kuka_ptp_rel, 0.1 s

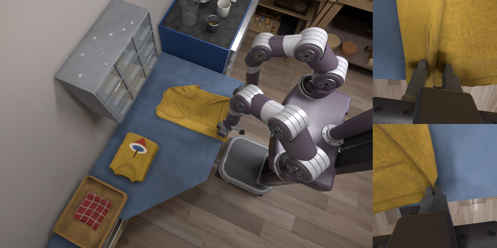R joints 0 54 53 88 -2 -26 -1, 339 -186 788, 19 1 -98, 4 -100 -1, 3. L joints -29 59 45 80 1 -10 22, 340 37 780, 8 -4 -100, -11 -99 3, 29. Torso joints 843. Base. Camera 381 450 1957, 14 -30 -94, -91 -41 0

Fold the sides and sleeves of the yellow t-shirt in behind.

R: PTP_REL {A1 -0.32, A2 0.09, A3 -0.10, A4 -0.06, A5 0.64, A6 0.35, A7 -0.32}
R: GRIP(5.4)
L: PTP_REL {A1 -0.26, A2 0.03, A3 -0.06, A4 -0.05, A5 0.14, A6 0.10, A7 -0.08}
L: GRIP(32.9)
